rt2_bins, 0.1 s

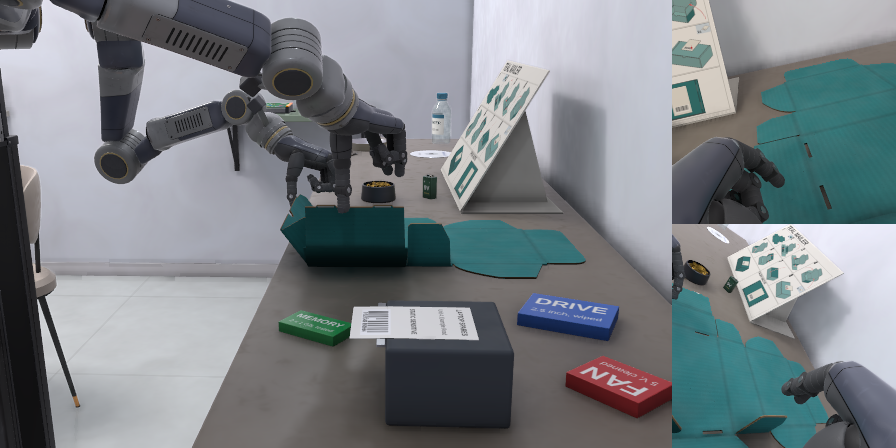R 553 -168 140, 15 22 -97, 54 80 26, 96, tips 15 -12 123, 24 104 125, 6 106 126, -10 40 66, -21 39 60. L 450 153 39, 17 -44 -88, -98 -16 -11, 49, tips 15 -3 125, 15 -90 126, 6 -43 74, -10 -40 66, -22 -39 60. Base. Camera 591 -1119 342, -8 96 -26, 100 8 -1

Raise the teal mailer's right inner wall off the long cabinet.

0 128 128 128 128 128 128 0 128 128 128 128 128 128 128 128 128 128 128 128 128 128 128 128 128 128 128 128 128 125 128 128 128 128 128 128 128 128 128 128 128 128 128 128 128 128 128 128
